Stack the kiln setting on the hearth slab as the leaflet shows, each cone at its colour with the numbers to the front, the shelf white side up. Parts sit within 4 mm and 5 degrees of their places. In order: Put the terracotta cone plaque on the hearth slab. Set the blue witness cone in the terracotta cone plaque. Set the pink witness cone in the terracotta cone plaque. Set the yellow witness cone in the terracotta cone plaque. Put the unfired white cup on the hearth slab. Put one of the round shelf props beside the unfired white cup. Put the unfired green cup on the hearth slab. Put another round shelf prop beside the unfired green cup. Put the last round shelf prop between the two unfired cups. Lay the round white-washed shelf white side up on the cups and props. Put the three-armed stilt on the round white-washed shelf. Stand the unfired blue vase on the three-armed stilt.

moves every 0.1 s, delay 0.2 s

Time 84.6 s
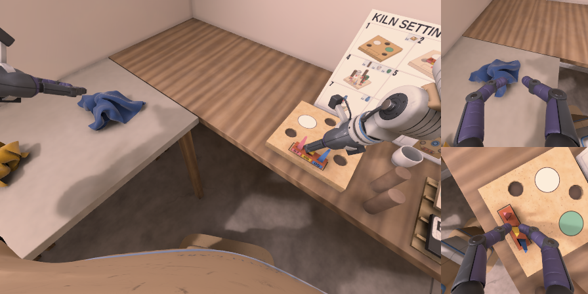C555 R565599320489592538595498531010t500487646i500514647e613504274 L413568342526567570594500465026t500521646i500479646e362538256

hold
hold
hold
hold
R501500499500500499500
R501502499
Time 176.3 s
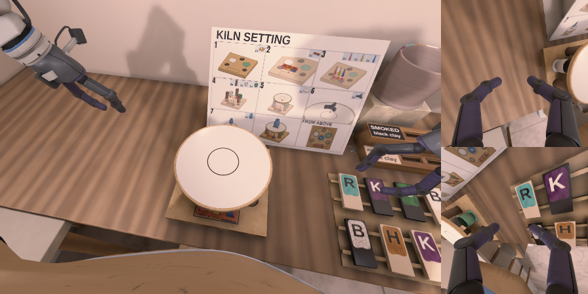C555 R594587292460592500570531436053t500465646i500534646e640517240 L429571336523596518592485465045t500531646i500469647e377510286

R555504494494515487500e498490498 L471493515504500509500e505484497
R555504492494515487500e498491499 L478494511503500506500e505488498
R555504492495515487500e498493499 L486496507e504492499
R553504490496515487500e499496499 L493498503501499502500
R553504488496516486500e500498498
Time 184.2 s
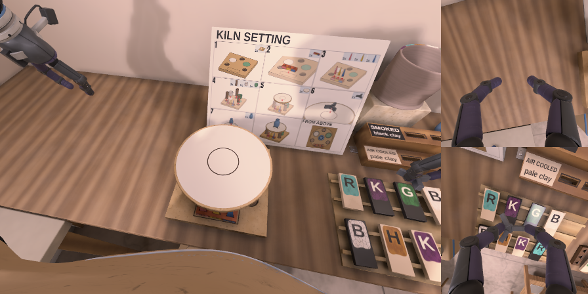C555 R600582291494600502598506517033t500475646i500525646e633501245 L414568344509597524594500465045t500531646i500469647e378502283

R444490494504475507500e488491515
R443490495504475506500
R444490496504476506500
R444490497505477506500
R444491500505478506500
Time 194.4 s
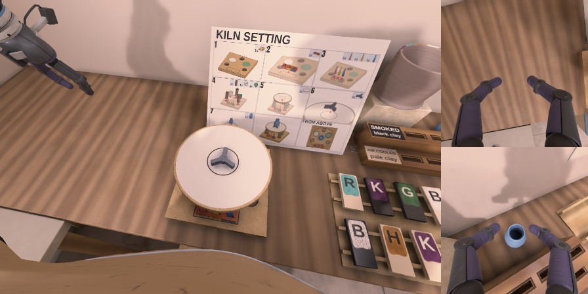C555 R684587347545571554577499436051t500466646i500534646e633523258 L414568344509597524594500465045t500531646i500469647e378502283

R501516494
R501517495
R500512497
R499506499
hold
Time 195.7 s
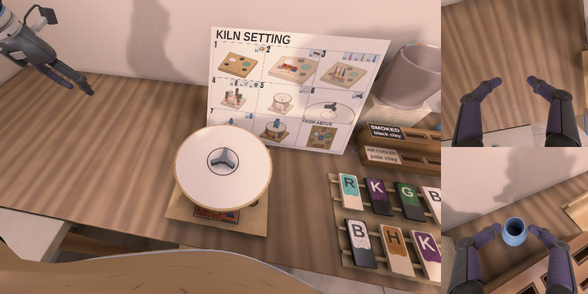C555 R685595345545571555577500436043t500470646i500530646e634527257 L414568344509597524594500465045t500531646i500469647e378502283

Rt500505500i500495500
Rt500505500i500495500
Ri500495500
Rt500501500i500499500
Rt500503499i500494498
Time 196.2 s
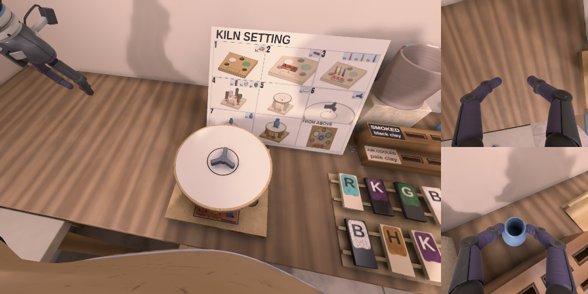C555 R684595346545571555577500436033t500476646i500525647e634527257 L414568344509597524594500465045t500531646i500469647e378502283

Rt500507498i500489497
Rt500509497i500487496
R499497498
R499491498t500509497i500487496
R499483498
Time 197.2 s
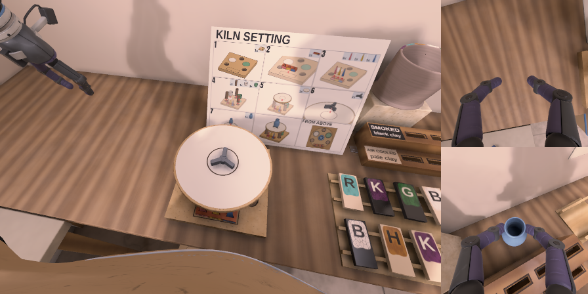C555 R683583344542572555580500439030t500477646i500523646e635520253 L414568344509597524594500465045t500531646i500469647e378502283

R465465484496490501500
R458469481495489501500
R452474480495487501500
R448480481495486502500e501487484
R447485481495485502500
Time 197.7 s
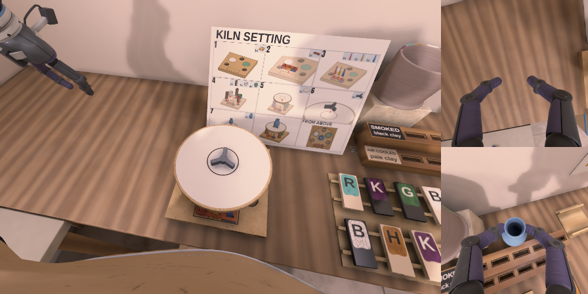C555 R666566337532576556589497454030t500477646i500523646e638511242 L414568344509597524594500465045t500531646i500469647e378502283

R446488482495484502500
R445491483495484502500
R444492485495483502500
R444493486496483503500
R443494487497482503500
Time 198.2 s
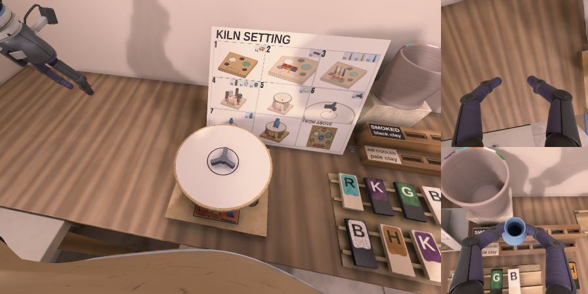C555 R638560328514581557598496480030t500477646i500523646e638507236 L414568344509597524594500465045t500531646i500469647e378502283

R444494488497482502500
R443493489498481503500e495490505
R443494490498481503500e494489507
R442494490499481503500e494490508
R442494490500481503500
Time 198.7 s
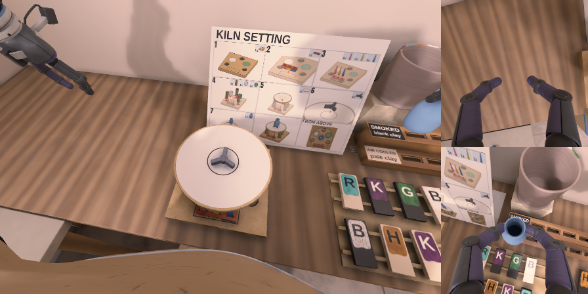C555 R609557322494584554599499513030t500477646i500523646e637504237 L414568344509597524594500465045t500531646i500469647e378502283

R443494491500481503500
R442495491501482503500
R442495490501482504500
R443495490502483504500e490491515
R443496489502483504500
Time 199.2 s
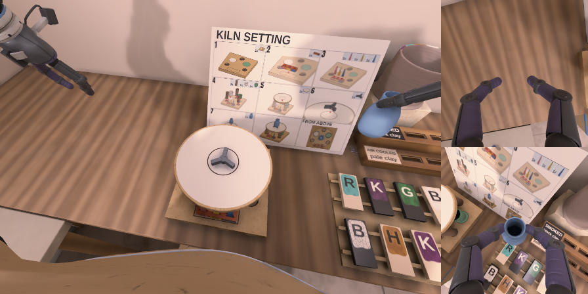C555 R578555317474583550590502544030t500477646i500523646e633499243 L414568344509597524594500465045t500531646i500469647e378502283

R443495489503484504500
R443496489503485504500
R443496488503485504500
R443496487504486504500e478490524
R443496486504487504500e474489524
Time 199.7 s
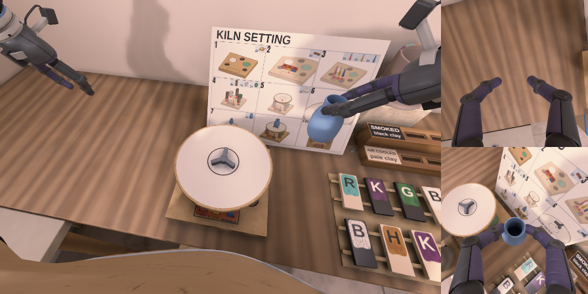C555 R548553312456579544574504567030t500477646i500523646e625494253 L414568344509597524594500465045t500531646i500469647e378502283

R445496486504488503500
R445497485503489503500
R449500486503491503500
R453504486503492503500
R465509489503494503500
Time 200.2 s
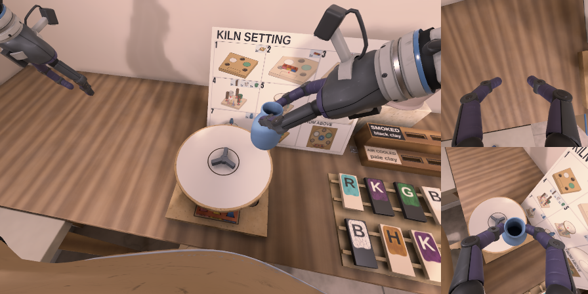C555 R519552305444574537557502582030t500477646i500523646e608489266 L415569344509597524594500465045t500531646i500469647e379502283

R477514492502496502500e481506516
R489515495e489507512
R497513497500499501500e496508509
R500507498
hold
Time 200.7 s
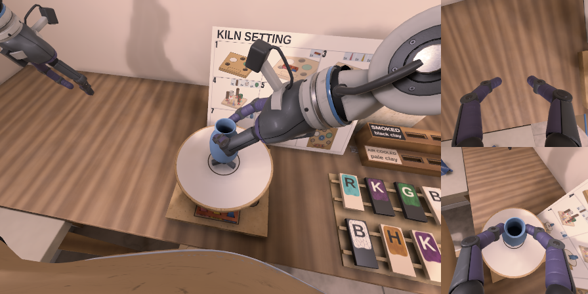C555 R505559301439571535551501586030t500477646i500523646e599491274 L415568344509597524594500465045t500531646i500469647e379502283

hold
hold
hold
hold
hold
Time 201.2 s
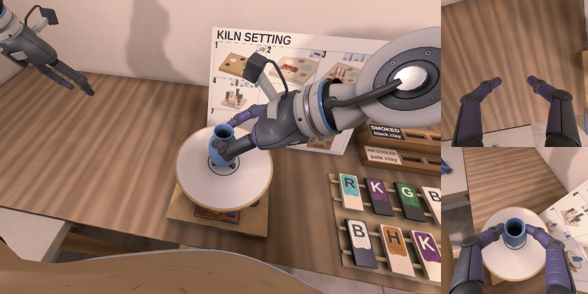C555 R504560301439571535550501586030t500477646i500523646e599491274 L415569344509597524594500465045t500531646i500469647e379502283

hold
hold
R503499499
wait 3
R502502499
R502505500
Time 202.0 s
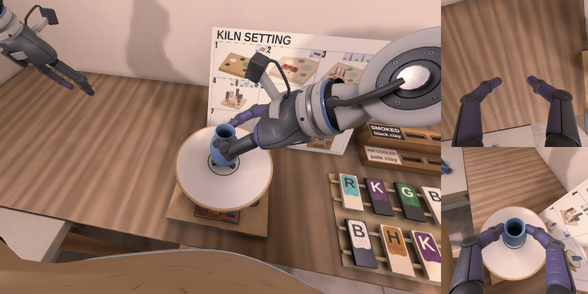C555 R505560301439571535550501586030t500477646i500523646e600492274 L415569344509597524594500465045t500531646i500469647e379502283

R502504500
hold
hold
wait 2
R501498498
R501497498
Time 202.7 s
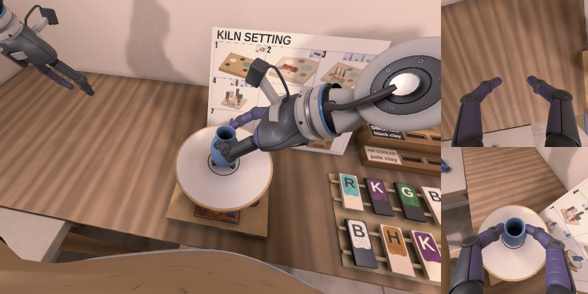C555 R505562302439571535550501586030t500477646i500523646e600493275 L415569344509597524594500465045t500531646i500469647e379502283

R500497499
hold
R499499499
R500500498
R501500498
hold
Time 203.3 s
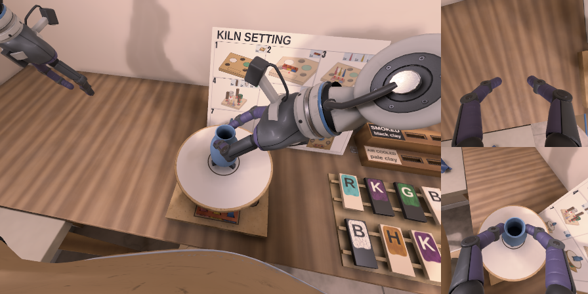C555 R505562302439571535550501586030t500477646i500523646e600493275 L415569344509597524594500465045t500531646i500469647e379502283

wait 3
Rt500505499i500494499
Rt500499500i500499500
R501498499t500498500i500502500
Rt500496500i500504500
Rt500490500i500510500
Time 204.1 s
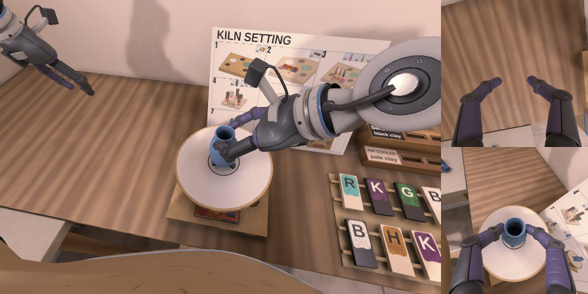C555 R505562302439571535550501586032t500476646i500524647e600493275 L415569344509597524594500465045t500531646i500469647e379502283

R500497498
R500489498i500506500
R502481499t500498500
R506478501
R513481503500502500500
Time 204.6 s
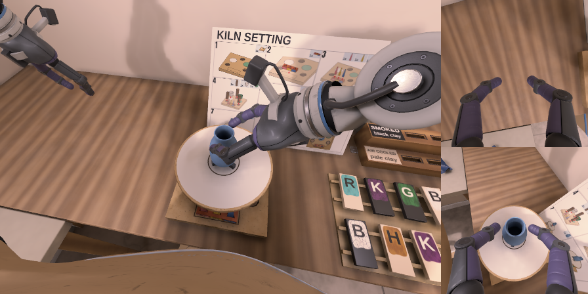C555 R505559301439571535550501586051t500466646i500533647e600491273 L415569344509597524594500465045t500531646i500469647e379502283

R524487509500504499500
R535494514500506499500
R543500519499509499500e528507484
R546504520499511498500
R548505521499512498500
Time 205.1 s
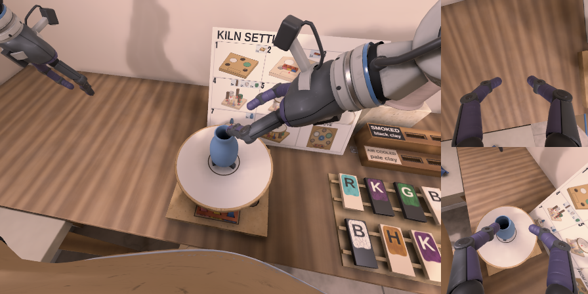C555 R519553308443572540558501582051t500466646i500534647e612491266 L415569344509597524594500465045t500531646i500469647e379502283

R550506521499513498500
R552506519499515498500
R554506516500516498500
R555506512501516499500e521510479
R555507507501517499500
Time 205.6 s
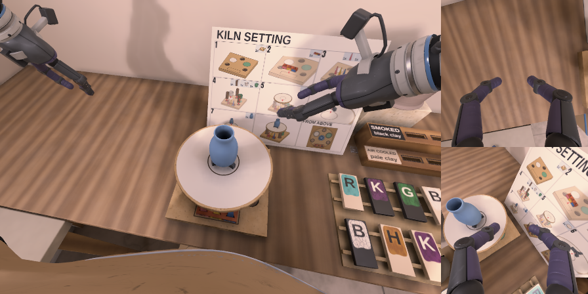C555 R546557319456574551576500565051t500466646i500534647e624497257 L414568344509597524594500465045t500531646i500469647e379502283

R556507502501517499500
R556507498501517499500
R555506493502517499500
R554506489502517500500
R554507485502516500500
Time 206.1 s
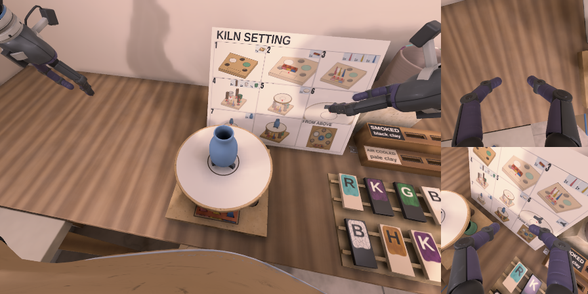C555 R573561321472573562591499542051t500466646i500534647e636506243 L414569344509597524594500465045t500531646i500469647e378503283

R554507481502515500500
R551506479503514500500
R550506477503514500500
R548505478503512500500
R545505479502510500500
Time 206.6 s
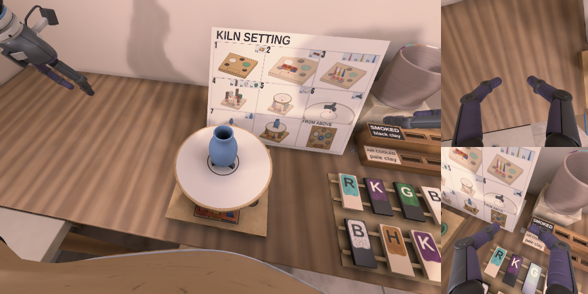C555 R602565313490570571599499515051t500466646i500534647e644522221 L414569344509597524594500465045t500531646i500469647e378502284

R540505482502508500500
R532504487502506500500e496525478
R523502492501504500500e497518488
R517500495501503500500e498512493
R508499497
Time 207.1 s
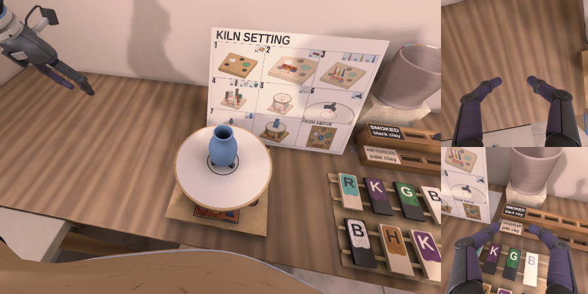C555 R624568304500567574600500500051t500466646i500534647e643537206 L414568344509597524594500465045t500531646i500469647e378502284

hold
hold
hold
R500498499
hold
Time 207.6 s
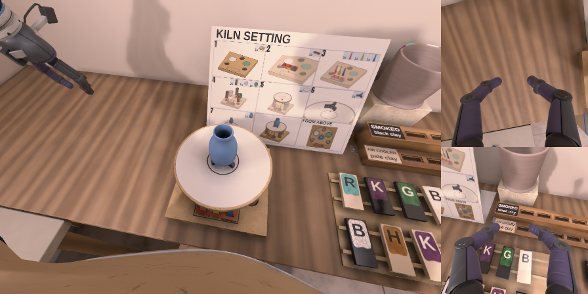C555 R626568303501567575600500499051t500466646i500534647e642538205 L414568344509597524594500465045t500531646i500469647e378502284

hold
hold
hold
hold
hold
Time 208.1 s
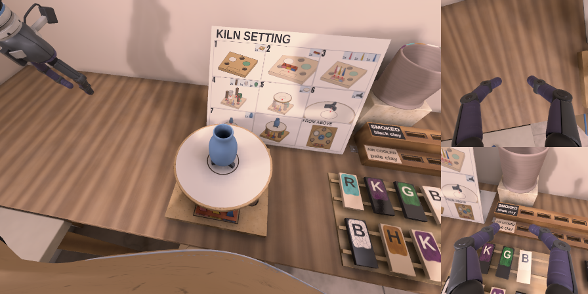C555 R626567303501567575600500499051t500466646i500534647e642538205 L414568344509597524594500465045t500531646i500469647e378502284

hold
hold
hold
hold
hold
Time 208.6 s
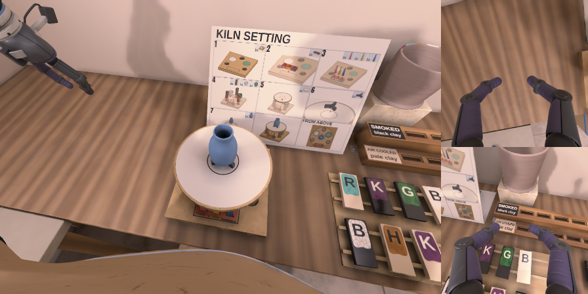C555 R626567303501567575600500499051t500466646i500534647e642538205 L414568344509597524594500465045t500531646i500469647e378502284

done
